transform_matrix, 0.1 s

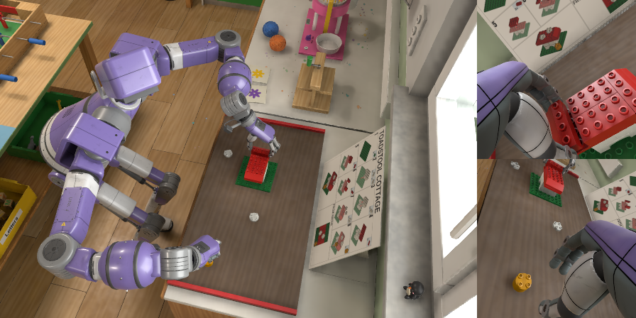R 460 -363 130, 0 0 -100, 43 90 0, 44, tips 15 17 124, 24 76 125, 6 76 125, -10 40 66. L 535 90 87, 0 0 -100, -100 3 0, 57, tips 15 -9 125, 24 -81 125, 7 -81 125, -10 -42 56. Base. Camera 664 -801 1290, -13 56 -81, 97 24 0
right matrix: -0.904 0.427 -0.001 0.460 0.427 0.904 0.001 -0.363 0.001 0.001 -1.000 0.130; gripper: 0.044; thumb: 0.015 0.017 0.124; index: 0.024 0.076 0.125; middle: 0.006 0.076 0.125; ring: -0.010 0.040 0.066
left matrix: -0.032 -0.999 0.002 0.535 -0.999 0.032 -0.004 0.090 0.004 -0.002 -1.000 0.087; gripper: 0.057; thumb: 0.015 -0.009 0.125; index: 0.024 -0.081 0.125; middle: 0.007 -0.081 0.125; ring: -0.010 -0.042 0.056
base: 0.000 0.000 0.000

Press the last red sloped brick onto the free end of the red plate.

left matrix: -0.018 -1.000 -0.017 0.537 -1.000 0.018 -0.025 0.087 0.026 0.017 -1.000 0.082; gripper: 0.043; thumb: 0.019 -0.051 0.115; index: 0.022 -0.058 0.121; middle: 0.006 -0.061 0.119; ring: -0.010 -0.042 0.057
